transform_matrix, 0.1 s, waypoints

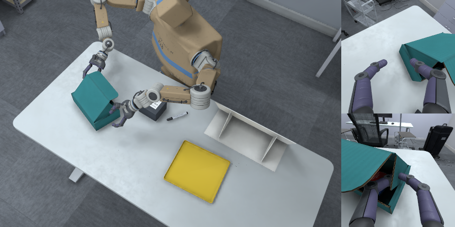R 569 -104 115, 83 43 -36, 46 -89 1, 0, tips 0 -8 145, 0 7 145. L 575 200 152, 60 -36 -71, -31 -93 20, 51, tips 0 35 146, 0 -33 147. Base. Camera 884 1025 1602, -33 -41 -85, -82 57 5
right matrix: 0.313 0.457 0.833 0.569 0.168 -0.889 0.425 -0.104 0.935 0.006 -0.355 0.115; gripper: 0.000; thumb: 0.000 -0.008 0.145; index: 0.000 0.007 0.145
left matrix: 0.735 -0.310 0.603 0.575 -0.100 -0.929 -0.356 0.200 0.670 0.202 -0.714 0.152; gripper: 0.051; thumb: 0.000 0.035 0.146; index: 0.000 -0.033 0.147
base: 0.000 0.000 0.000

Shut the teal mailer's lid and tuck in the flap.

right matrix: 0.316 0.463 0.828 0.569 0.172 -0.886 0.430 -0.104 0.933 0.007 -0.359 0.113; thumb: 0.000 0.008 0.137; index: 0.000 -0.014 0.134
left matrix: 0.839 -0.269 0.472 0.606 -0.089 -0.925 -0.369 0.205 0.536 0.267 -0.801 0.162; gripper: 0.059; thumb: 0.000 0.038 0.146; index: 0.000 -0.038 0.147
base: 0.000 -0.001 -0.001
